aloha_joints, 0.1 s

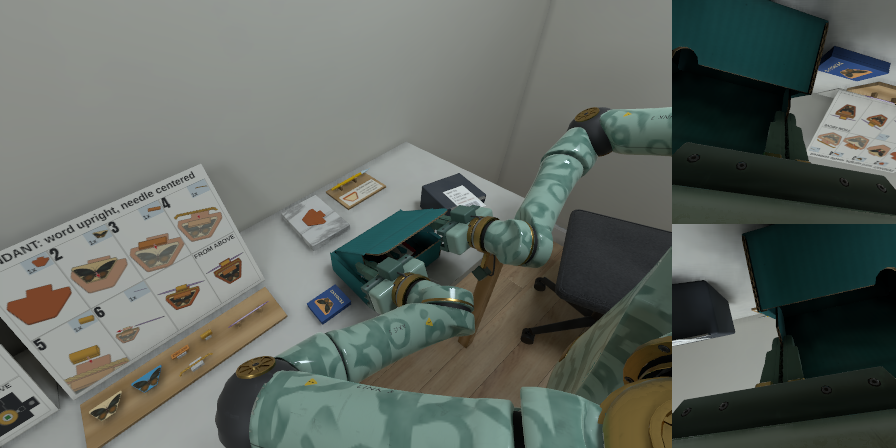R joints 73 24 -110 119 30 -120 148, 486 -71 908, 93 -1 -37, 1 100 0, 2. L joints 73 35 -112 124 21 -110 145, 486 123 905, 93 -2 -37, 1 100 -2, 2. Torso joints 321. Base. Camera 160 382 1430, 61 -39 -69, -61 -79 -10
[1.282, 0.612, -1.956, 2.163, 0.360, -1.925, 2.527, 0.02, 1.267, 0.422, -1.914, 2.078, 0.527, -2.103, 2.585, 0.02, 0.321, 0.000, 0.000, 0.000]

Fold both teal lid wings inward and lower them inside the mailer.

[1.290, 0.613, -1.961, 2.164, 0.354, -1.911, 2.522, 0.38, 1.275, 0.423, -1.921, 2.080, 0.529, -2.082, 2.576, 0.00, 0.321, 0.000, 0.000, 0.000]
